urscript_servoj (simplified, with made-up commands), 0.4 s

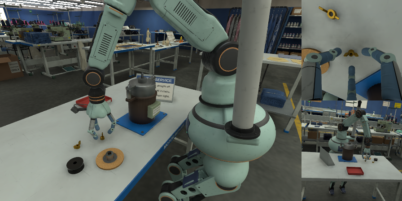R joints -24 38 110 -9 23 121, 399 194 39, 1 1 -100, 2 -100 -1, 54, tips 0 -35 147, 30 17 147, -30 17 147. Torso joints 241. Base. Camera 18 650 467, 29 -85 -44, -94 -34 3
servoj([-0.4139, 0.6673, 1.9169, -0.1574, 0.4018, 2.1060])
rq_move(158)
set_thumb([0.000, -0.035, 0.147])
set_index([0.030, 0.017, 0.147])
set_middle([-0.030, 0.017, 0.147])
set_torso([0.241])
set_base([0.000, 0.000, 0.0000])

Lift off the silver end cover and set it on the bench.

servoj([-0.4231, 0.4626, 1.9432, -0.1137, 0.5820, 2.0657])
rq_move(143)
set_thumb([0.000, -0.039, 0.147])
set_index([0.034, 0.020, 0.146])
set_middle([-0.033, 0.019, 0.147])
set_base([0.000, 0.000, -0.0001])
